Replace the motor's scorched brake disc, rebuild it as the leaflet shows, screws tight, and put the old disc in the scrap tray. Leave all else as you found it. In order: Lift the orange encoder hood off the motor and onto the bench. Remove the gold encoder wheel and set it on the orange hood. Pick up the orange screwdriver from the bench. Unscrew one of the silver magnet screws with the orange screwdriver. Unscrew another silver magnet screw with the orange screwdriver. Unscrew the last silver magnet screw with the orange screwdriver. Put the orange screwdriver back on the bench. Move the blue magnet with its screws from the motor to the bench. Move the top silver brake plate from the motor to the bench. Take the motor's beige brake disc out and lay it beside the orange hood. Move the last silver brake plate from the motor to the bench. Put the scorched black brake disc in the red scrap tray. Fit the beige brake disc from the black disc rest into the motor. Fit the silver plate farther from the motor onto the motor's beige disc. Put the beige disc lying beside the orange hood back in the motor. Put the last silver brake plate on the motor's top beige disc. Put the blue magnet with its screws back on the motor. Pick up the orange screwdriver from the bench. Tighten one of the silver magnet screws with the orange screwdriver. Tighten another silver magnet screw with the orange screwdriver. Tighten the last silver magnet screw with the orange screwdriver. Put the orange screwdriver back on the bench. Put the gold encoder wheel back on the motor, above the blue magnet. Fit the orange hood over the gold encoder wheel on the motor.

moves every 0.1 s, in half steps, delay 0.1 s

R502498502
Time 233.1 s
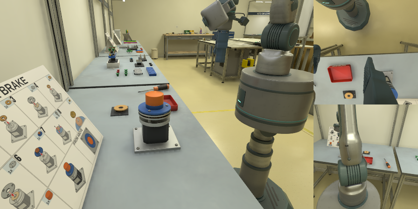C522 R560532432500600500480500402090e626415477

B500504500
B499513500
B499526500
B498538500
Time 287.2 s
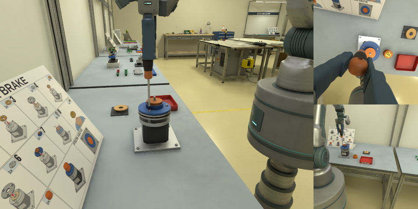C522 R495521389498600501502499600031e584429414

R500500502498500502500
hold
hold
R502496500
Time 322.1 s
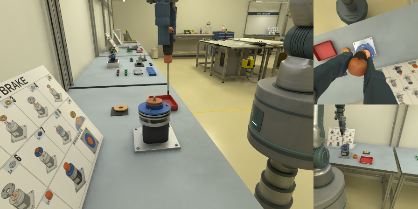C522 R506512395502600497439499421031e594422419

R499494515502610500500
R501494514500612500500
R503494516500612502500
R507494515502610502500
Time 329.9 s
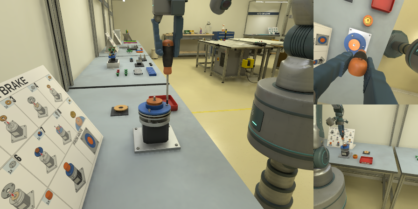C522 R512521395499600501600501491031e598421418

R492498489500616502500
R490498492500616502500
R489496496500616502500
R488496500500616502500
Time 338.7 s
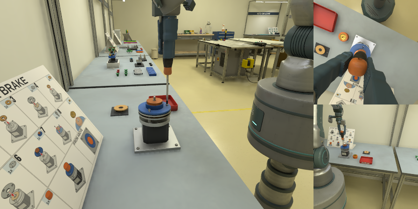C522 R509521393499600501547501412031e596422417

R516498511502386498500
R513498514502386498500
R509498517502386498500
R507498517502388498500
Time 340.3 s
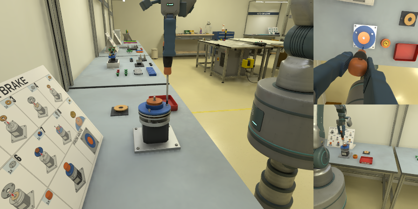C522 R510521401500600499507501600031e597421421

R502496502
R504492501500510502500
R510492498500550502500
R513492493500594502500
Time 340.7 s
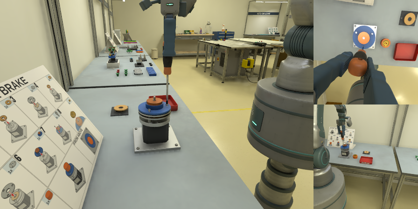C522 R510521401499600499515501599031e598420421

R515494491500614500500
R512498489500616498500
R507498486500614498500
R505498485500614500500
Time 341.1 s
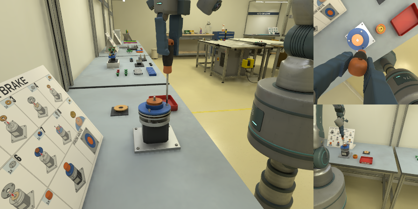C522 R512521398499600500584501554031e599420419

R503496485498616500500
R500496488498616500500
R494498489500616500500
R492498489500616502500
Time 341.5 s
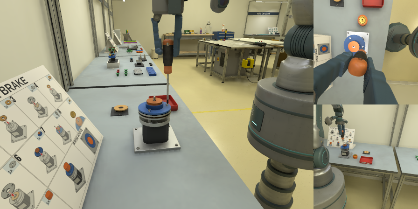C522 R512520395500600501595500470031e597421418

R490498492500616502500
R489498496498616502500
R485496499500616502500
R486496503500616502500
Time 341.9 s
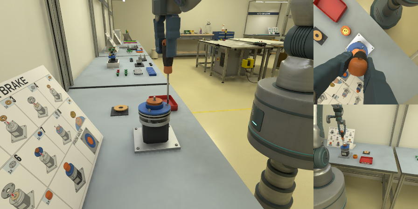C522 R509520393501600501537501407031e594423417

R487498507500616502500
R490498510500616502500
R492496512500616502500
R493496514500616500500
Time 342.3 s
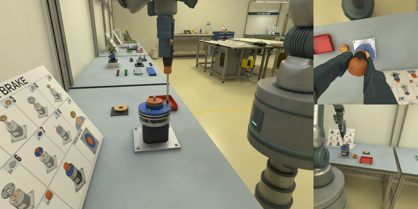C522 R506521394501600500451501413031e592424417

R495496515502616500500
R499498516502616502500
R503496518502616502500
R507496517502610500500
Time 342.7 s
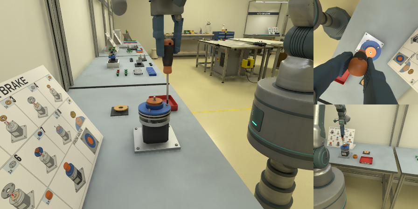C522 R505520397501600499401501483031e592423419

R507498513502586500500
R506498509502558500500
R505500505502530500500
R505504503502504500500
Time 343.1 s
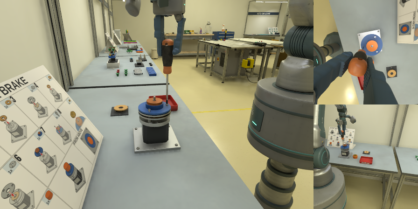C522 R505521399501600499408501539031e592423420

R502502498500470500500
R499498494498440500500
R498498490498412500500
R499498486498394498500
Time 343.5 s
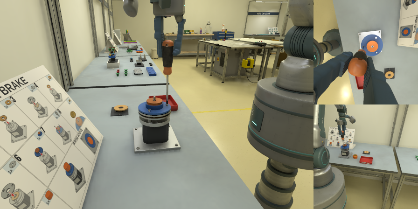C522 R505521398501600500401501510031e591424419

R503498485498388498500
R507498486498386500500
R512498487498386498500
R514498489498388498500
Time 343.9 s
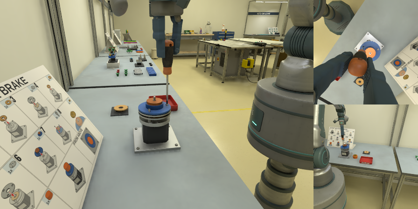C522 R505521395500600501428501431031e592424417

R515498493497388496500
R517498495499386496500
R518498498499386496500
R521498502500386498500
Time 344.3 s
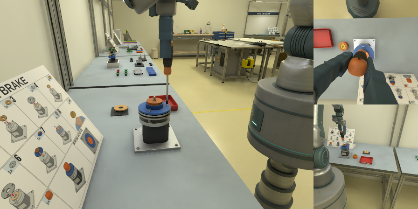C522 R508521393500600502506502400031e594422417

R520498506500386498500
R518498509501386496500
R514498511501388496500
R513498514502388498500
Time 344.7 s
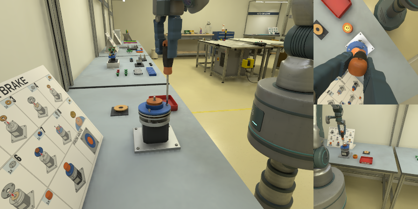C522 R511521394498600501580502440031e597421418

R511498516502386498500
R507498517502386498500
R503498518502386500500
R501498516502386500500
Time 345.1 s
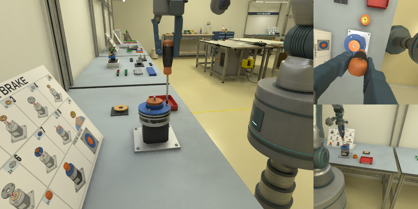C522 R512521397499600499598501522031e599420420

R497498515502386500500
R495498515502386500500
R492498512500386502500
R492500510500394502500
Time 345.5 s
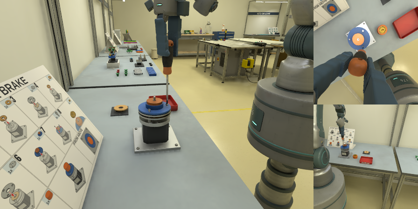C522 R511521400500600499546501589031e597420421

R495500505500434502500
hold
hold
hold
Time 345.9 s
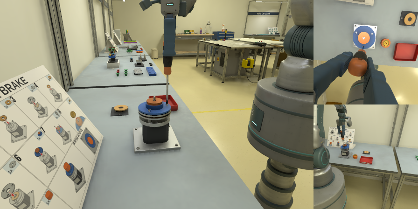C522 R510521401500600499507501600031e597421421

R502496502500500500500
R502492502500508500500
R508492498500550500500
R515492495500594502500
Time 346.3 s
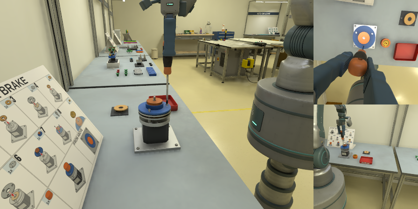C522 R510521401500600499515501599031e597421421

R517494491502612502500
R512496487500616500500
R507500486498616498500
R506498487498616500500
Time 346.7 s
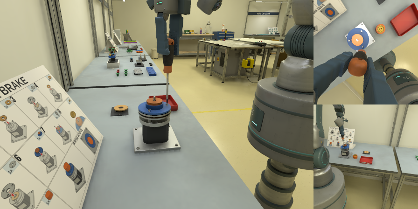C522 R512520398499600500584501554031e599420420

R501496485500616500500
R499496486500614500500
R493498487498614500500
R492498489498616502500
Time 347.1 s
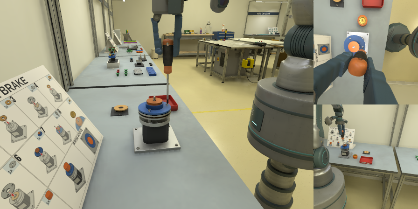C522 R512520395500600501595501470031e597421418

R491498494500616502500
R489496496500616500500
R487496498500616500500
R486496503500616502500
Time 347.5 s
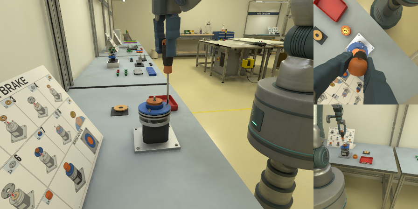C522 R509520393501600501537501407031e594423417

R487498507500616502500
R489498508500616502500
R490496512502616502500
R493496514502616502500
